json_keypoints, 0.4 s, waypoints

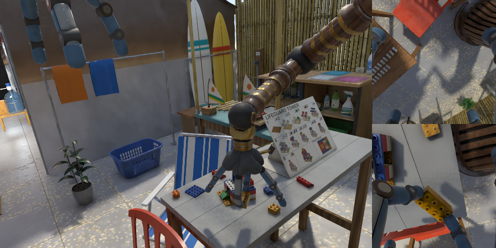R 404 7 117, 0 0 -100, -44 90 0, 57, tips 0 -37 178, 123 0 174, 0 39 179, -125 0 173. L 368 480 633, 0 0 -100, 0 -100 0, 195, tips 0 110 179, 110 0 179, 0 -110 179, -110 0 179. Base. Camera -65 572 642, 75 -57 -33, -63 -77 -10
{"right": {"points": [403.4, 7.2, 236.8, 420.8, -27.0, 116.8, 387.0, 42.0, 116.8], "thumb": [0.0, -37.5, 178.3], "index": [122.7, 0.0, 174.3], "middle": [0.1, 38.9, 178.6], "ring": [-125.3, 0.2, 173.3]}, "left": {"points": [367.7, 480.1, 752.8, 367.8, 372.1, 633.1, 368.1, 587.5, 632.5], "thumb": [0.0, 109.8, 178.8], "index": [109.9, 0.0, 178.8], "middle": [0.0, -109.9, 178.8], "ring": [-109.8, 0.0, 178.8]}, "base": [0.0, 0.0, 0.000]}

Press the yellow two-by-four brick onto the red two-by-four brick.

{"right": {"points": [462.4, -75.9, 261.2, 485.8, -95.7, 141.1, 438.6, -55.2, 141.4], "thumb": [0.0, -13.8, 166.3], "index": [116.0, 0.0, 176.8], "middle": [0.1, 4.3, 160.1], "ring": [-121.6, 0.2, 174.3]}, "left": {"points": [367.8, 479.3, 753.2, 367.9, 371.5, 633.3, 368.2, 586.9, 633.1]}, "base": [0.2, 0.0, 0.000]}
